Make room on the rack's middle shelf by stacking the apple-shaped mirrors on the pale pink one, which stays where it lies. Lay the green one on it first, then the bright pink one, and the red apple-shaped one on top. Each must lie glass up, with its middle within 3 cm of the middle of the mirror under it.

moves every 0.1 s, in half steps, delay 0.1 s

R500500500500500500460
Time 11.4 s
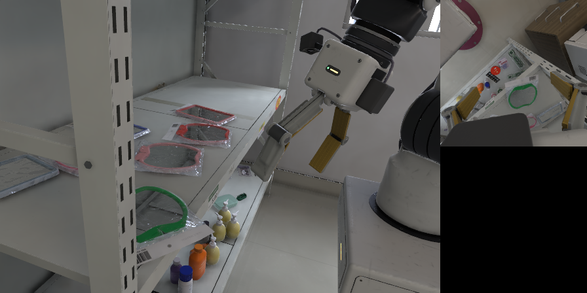C524 R529551351467594502430477432144

R493504504500500500460
R482512513500498500460
R459526528499498503500
R434540542500496504460
R409556559499496510460
R390566573499496514466
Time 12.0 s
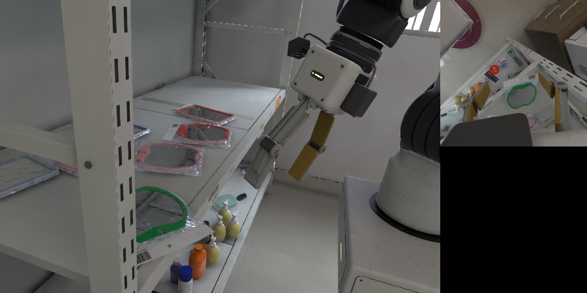C524 R522555355466594501431476431104

R384574583499494519500
R390578589503492521500
R405574587505490520500
R426562573506488518500
R443544558504486514500
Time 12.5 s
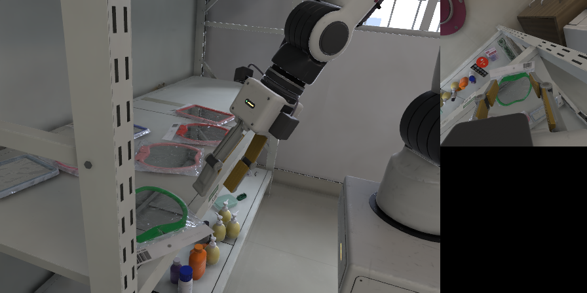C524 R500572371455590499439469427070

R455532547503484512500
R459526542502486511500
R461526541502486511500
R456526537500482512500
R450524533500474512500
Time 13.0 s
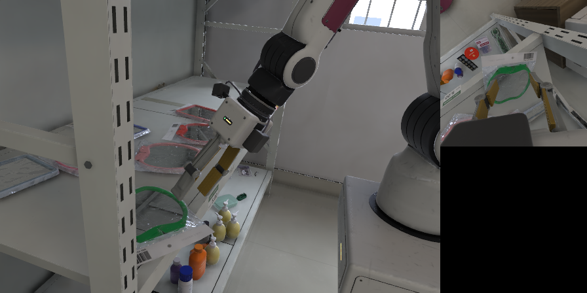C524 R493578379450586496448466422070

R445522529498468513500
R446518522497464511500
R452514516496462509500
R459512512499460505500
R465512511503458501500
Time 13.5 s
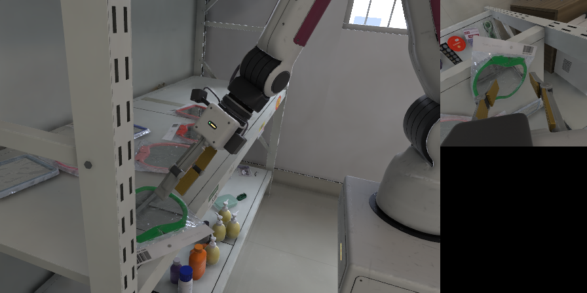C524 R482582384446582483469461413070

R472514512507456496500
R477516516512456493500
R481518520517456490500
R480522525525456488500
R476522530531456489500
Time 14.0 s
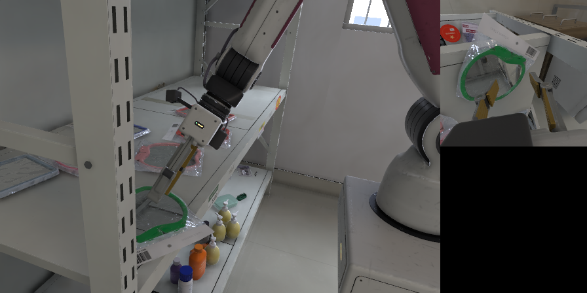C524 R477585387456586473495468406070

R470524531536458491500
R460522530541460495500
R456524523540464498500
R455522514535470501500
R465520507524478502500
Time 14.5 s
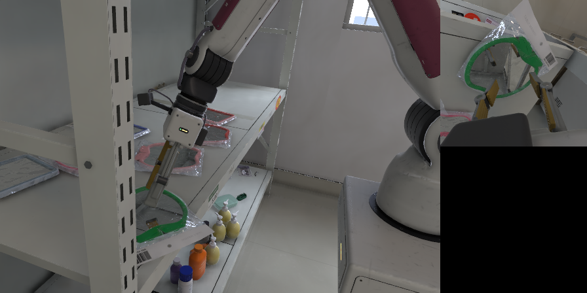C524 R470590393467593486523493403070

R478512501515488503500
hold
hold
hold
hold
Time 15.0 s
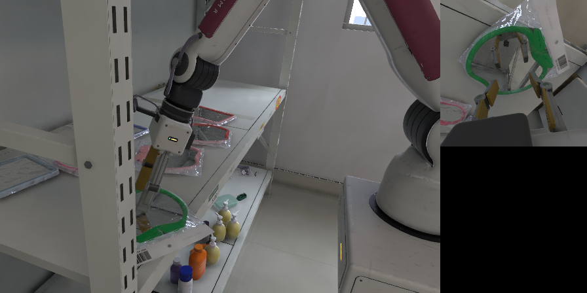C524 R467591393467594490528500404070

hold
R500504500
R500510500
R500514500
R500514500
R500514500
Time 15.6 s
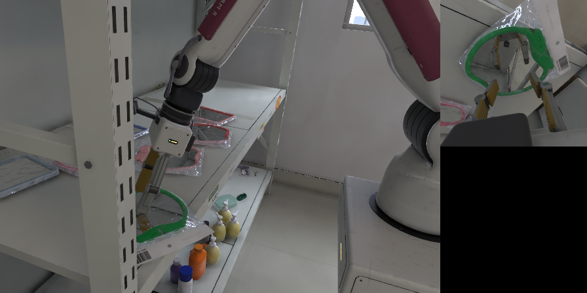C524 R467593393467594490528500404070

R500514500
R500514500
R500514500
R500514500
R500514500
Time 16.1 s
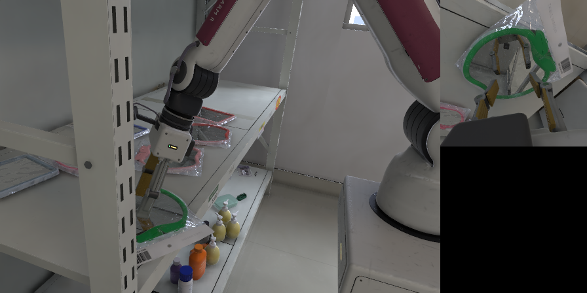C524 R467596393467594490528500404070

R500514500
R500514500
R500514500
R500514500
R500514500
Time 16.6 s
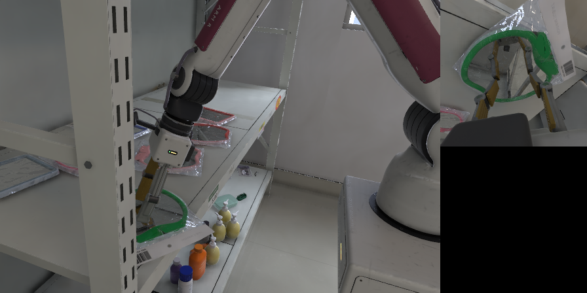C524 R467598393467594490528500404070

R500500500
hold
hold
hold
hold
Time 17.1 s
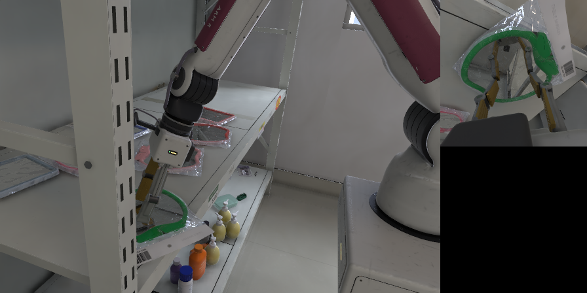C524 R467598393467594490528500404070

hold
R499508498
R500514500
R506514506500496500500
R513514511500492500500
R529514522500484500500
R548514530501474497500
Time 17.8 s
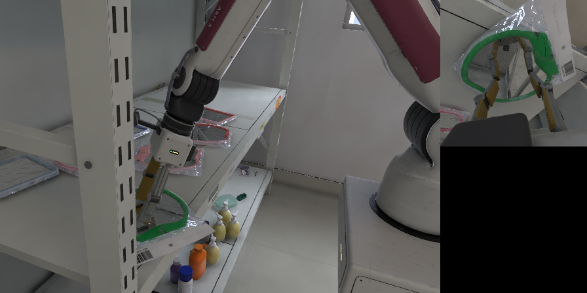C524 R468598394466594489531500405071

R570514541501464497500
R583514544502454496500
R585514543501454497500
R578514538501456497500
R561514530501466497500
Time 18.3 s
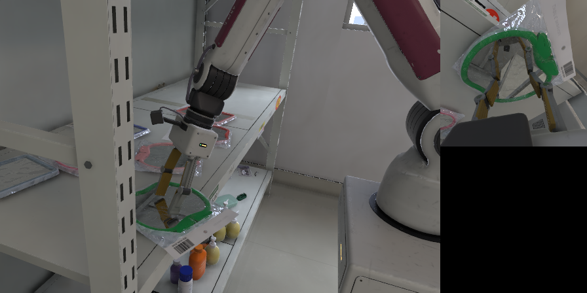C524 R482598402471594481555500416070

R547512521501476497500
R531502514498490497500
R524488509494504497500
R527474510482520497500
R534462515469536495500
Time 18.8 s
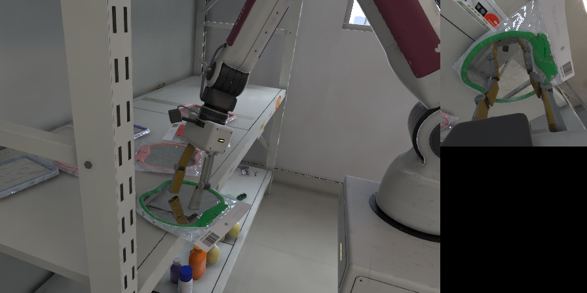C524 R489597405473593477560497420070

R545458522457550493500
R553462525447560492500
R560468528440566493500
R565474529438568492500
R568482530435568491500
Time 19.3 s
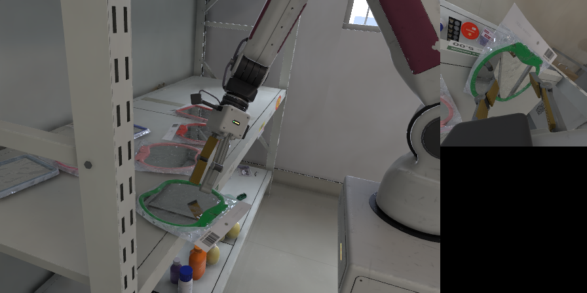C524 R499590410464583458525465410070

R568488530434566490500
R565496529434566490500
R561500530435566491500
R558506529436566493500
R554510529436566493500
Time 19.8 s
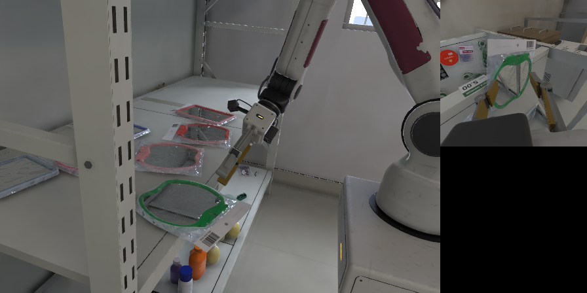C524 R512589416446564445484428432070

R551512524440560496500
R544514521446554494500
R535512517459540496500
R526510513470528496500
R516504507485516497500
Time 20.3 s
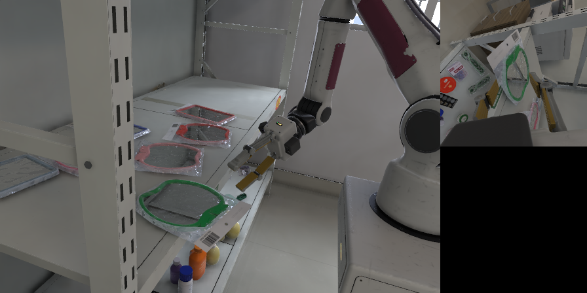C524 R520591420428547448464412470070

hold
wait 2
R498500501500500500500
hold
R500506500498500504500
R503514501493500508500
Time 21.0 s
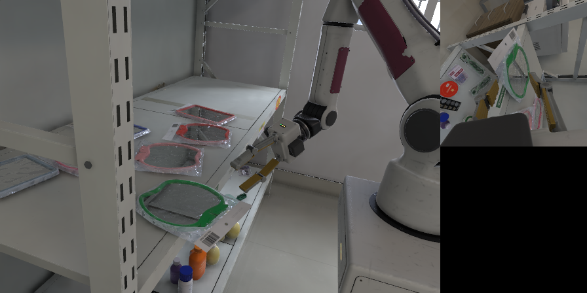C524 R521591420427546449463411474070

R501528502488500519500
R497542499481500527500
R492552493476500535500
R475556480474500536500
R456556468476500535500
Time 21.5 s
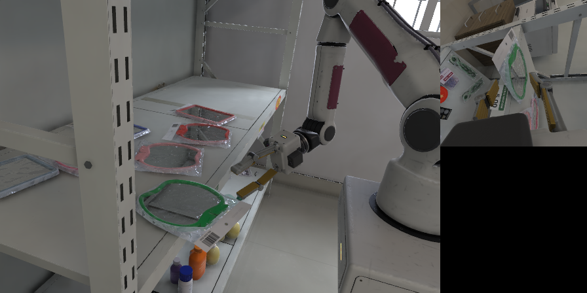C524 R521598420422529445477404484070

R438544457482500524500
R432528454490502515500
R442514460
R457506469501502502460
R476502482500502500460
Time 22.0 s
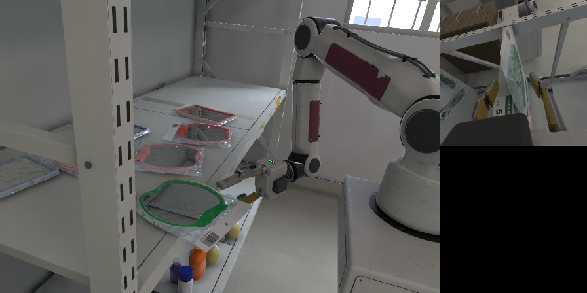C524 R509605412419512443490401493070

R488500491500500500460
hold
R499500498500500500460
R500500500500500500460
R500500500500500500472
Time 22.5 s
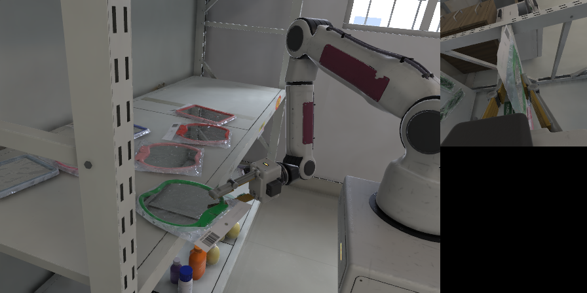C524 R507605411419512443490401493023

hold
hold
R500492500
R500478500
R500454500
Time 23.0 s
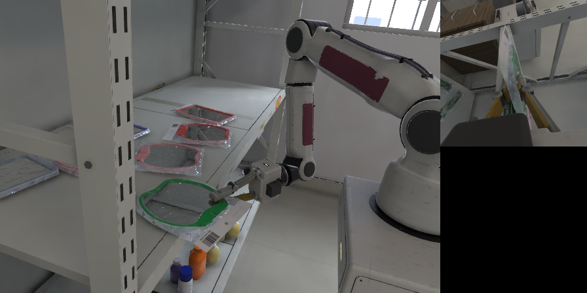C524 R507604411418510443492401494017

R498434501
R499426498
R499428498500500500500
R499450498
R500472500
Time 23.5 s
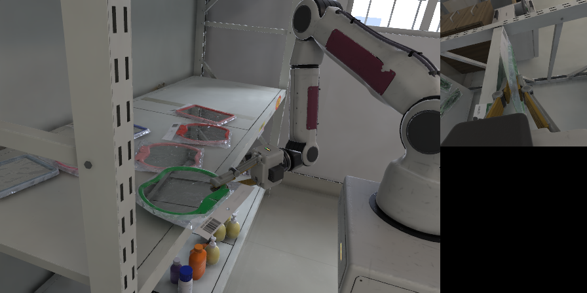C524 R507591410418513444489401493015

hold
hold
hold
R497494511500502500500
R492488523500504500500
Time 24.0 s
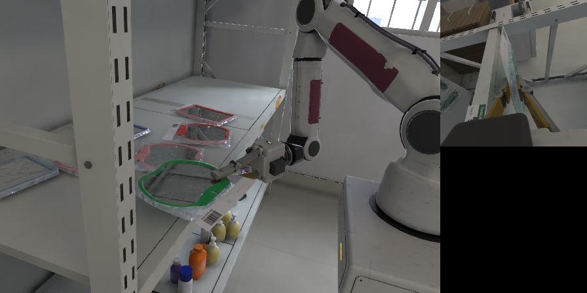C524 R507590411418513443490401493015

R482484549502508499500
R473482573502512496500
R462478603503518494500
R456474624505522493500
R452472641507524492500
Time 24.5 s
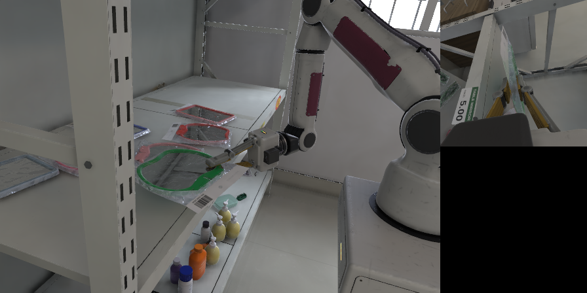C524 R501586428414517452485401492015

R449470647507526492500
R448470650506528490500
R451470646504528491500
R456474632504526491500
R463486612504522491500
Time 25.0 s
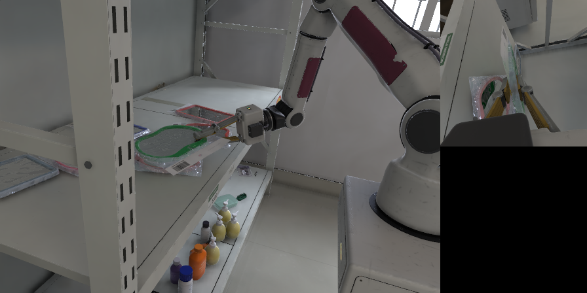C524 R491580456409525468477403492015

R474516575
R486544540502510496500
R495556515
R498550501500502500540
R500532500500500500540
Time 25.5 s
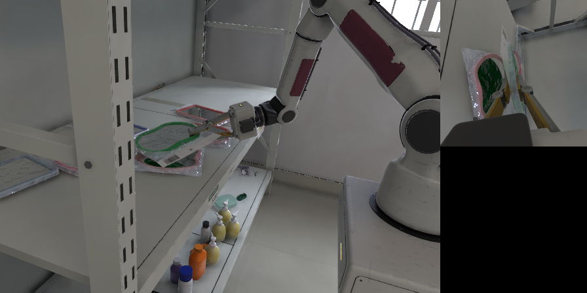C524 R489587463408527473474404492015

R500516500500500500540
R502506499500500500540
R502500499502500499536
hold
hold
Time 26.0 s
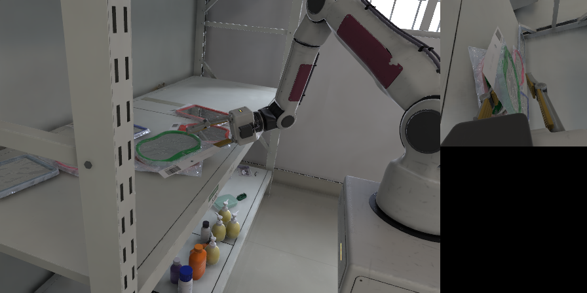C524 R489589463408528473474404492055

R500500500500500500500
hold
hold
R498502501501500497500
R495506499505500481500
R491512496512500461500
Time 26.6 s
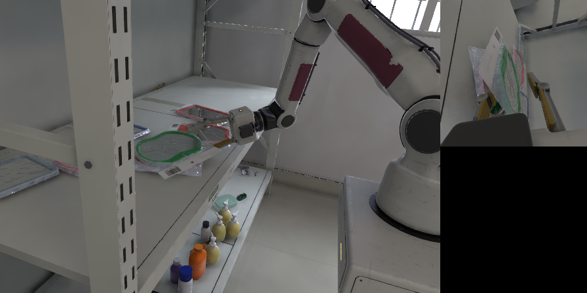C524 R489589463408528473473404492063

R488516495517500442500
R491516496520500431500
R495516499521500428500
R503512501521500432500
R514510508519500445500
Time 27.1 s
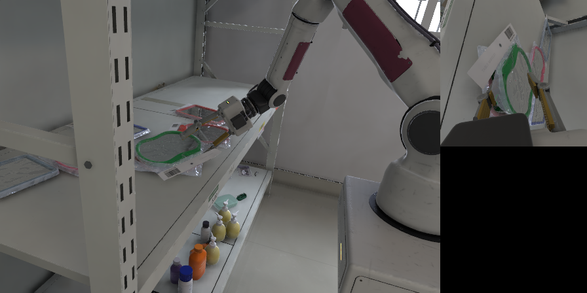C524 R487592462427564477439423482063

R528506512515502459500
R542506517510502473500
R554502517
R562494520
R560484516
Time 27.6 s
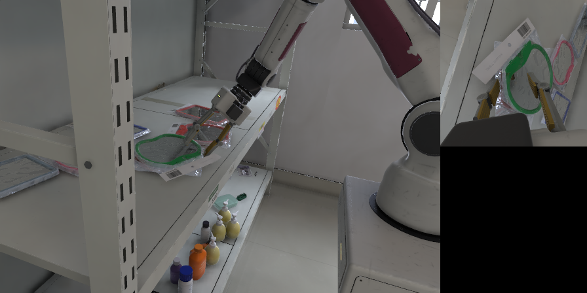C524 R495593465444581484422441477063

R545484513
hold
R508498502
hold
hold
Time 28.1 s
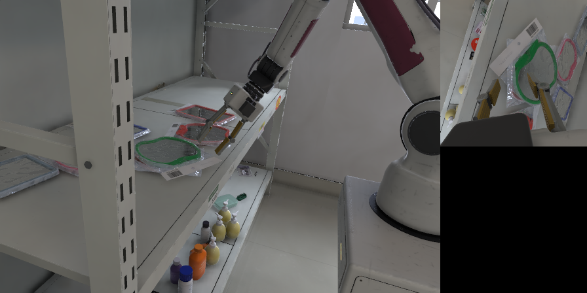C524 R501591467444581484422441477063

hold
hold
hold
hold
hold
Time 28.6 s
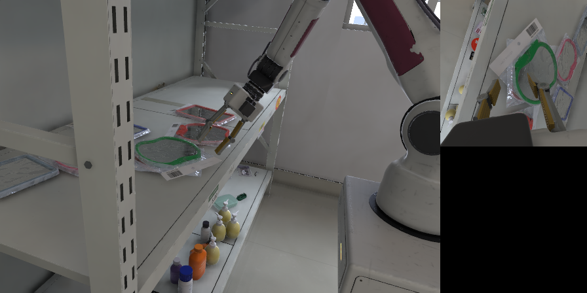C524 R501591467444581484422441477063

R490490499499506503508
R476480498501514506500
R454470496502528511500
R435466496499540514500
R427468498497548515500
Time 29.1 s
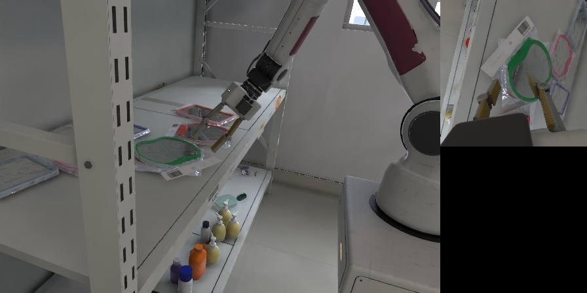C524 R495587466439578491423438486070

R426470499496554516500
R431476501493554516500
R436480500490556515500
R440484500488554516500
R440486500488554516500
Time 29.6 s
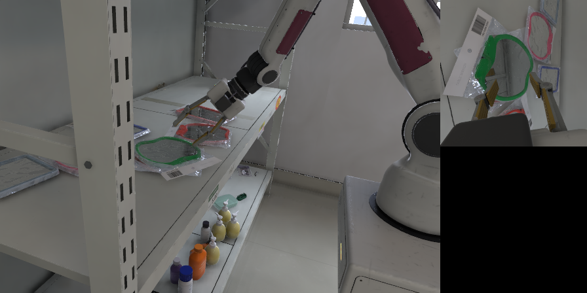C524 R480582466431571513432430520071

R442490499487554514500
R440494500486552515500
R440496500486552515500
R438496501487550517500
R437498499487550517500
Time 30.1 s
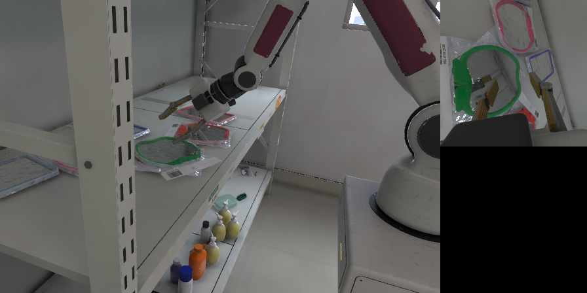C524 R468581466431566531451427548071

R436498498487550517500
R436500498487548517500
R436500498488548519500
R438504497488548519500
R437504495488548519500
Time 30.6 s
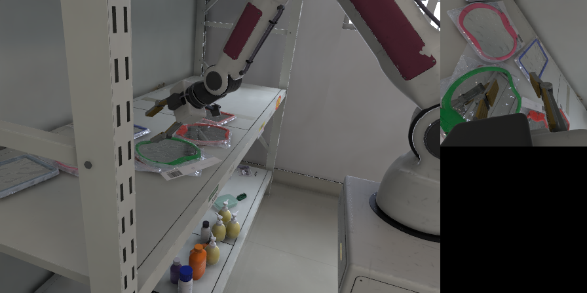C524 R455581466436561547479428566071

R438506492488546516500
R439506491487546514500
R441506490486546515500
R444506491484546516500
R444508491481546515500
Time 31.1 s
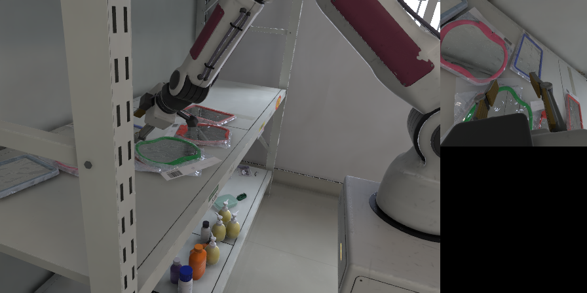C524 R444582465445560558506433574071

R444508491479546516500
R444510491477546516500
R445510493473548518500
R446510494472548519500
R446510494469548518500
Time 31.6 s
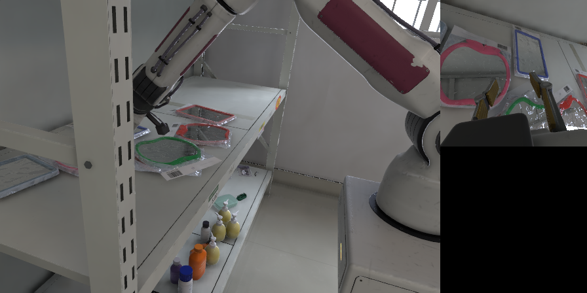C524 R433584463458564564537448577071

R448512493467546519500
R448512493464544518500
R447514492460542519500
R446516490455542519500
R446516487453540518500
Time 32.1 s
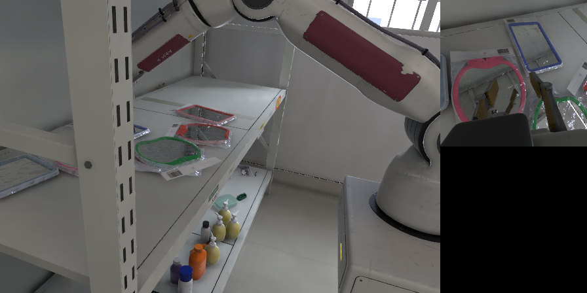C524 R423586462469575558565472571071

R447518484453536518500
R453516483456528516500
R464518486463520512500
R478514490474512508500
hold
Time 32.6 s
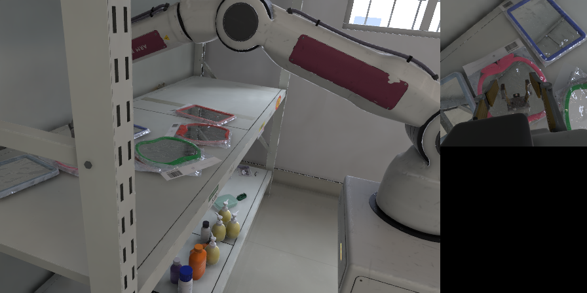C524 R414590459471586541580498560071

hold
hold
hold
R499526498
R499550494
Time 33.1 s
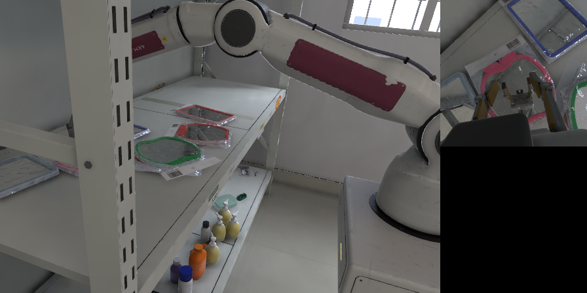C524 R414591459471587540580500560071

R499564494
R500554496
R502534496500504500500
R504516495500510500500
R510514490499520498500
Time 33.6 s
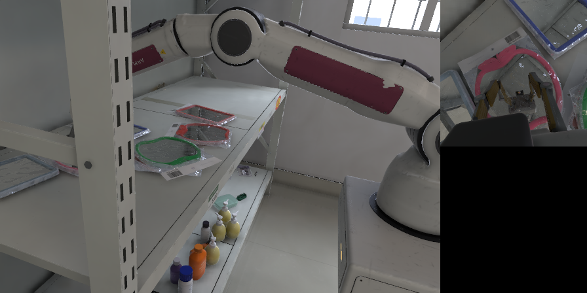C524 R413598458471587540581500559071

R515514482499530498500
R520514470497540499500
R527514459496548498500
R533514444496554498500
R538514430495556499500
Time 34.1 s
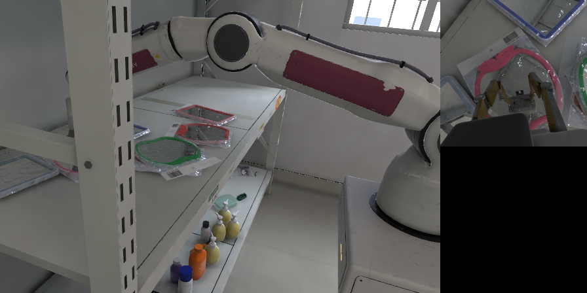C524 R417598453482587546593500536071

R543514411495554499500
R548514396494550497500
R552516382492542498500
R555516378490532499497
R560516380
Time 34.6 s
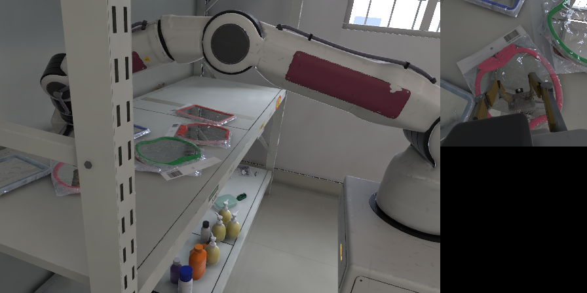C524 R425598434497589546600500506071

R562514379492506498508
R566514379492492498500
R572516377488482495500
R578514388487472494500
R582514397492466493500
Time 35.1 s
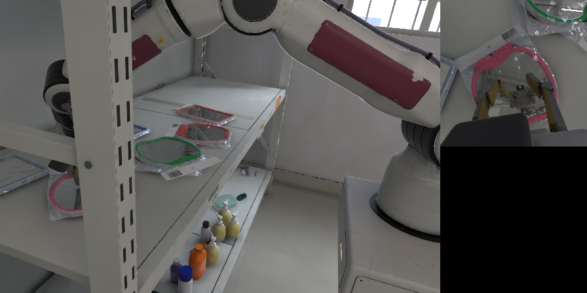C524 R437598411494590542599502510069

R581514412493466492500
R576514431494470494500
R564514451496478493500
R550514467496486493500
R533514481
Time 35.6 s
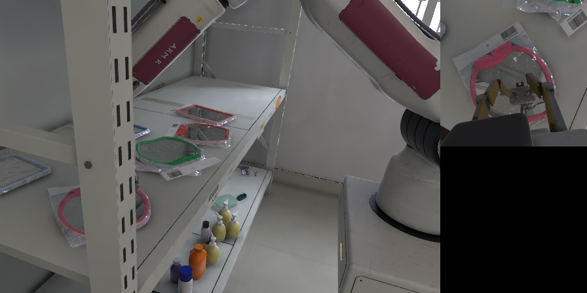C524 R449598397487592538596502529069

hold
hold
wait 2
R516514495500498496500
R525514490
R541514483499496494500
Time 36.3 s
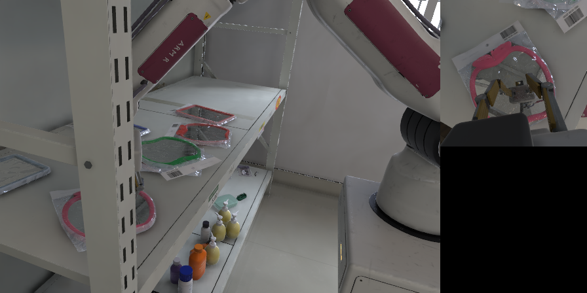C524 R451598396487592536595502530069

R555514480
R578514471497502495500
R596514466496510493500
R605514462496516493500
R610514459496518493500
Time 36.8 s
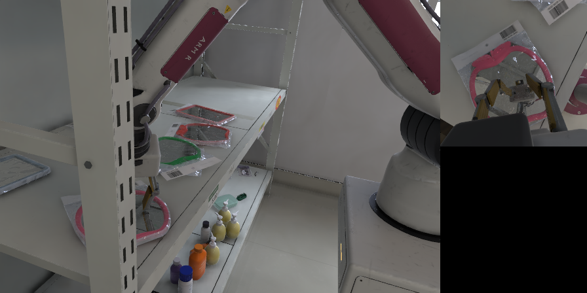C524 R463598391487593535596503529069

R603514462496516493500
R588514468
R568514477498506492500
R551510484498500492500
R537500497500496493500
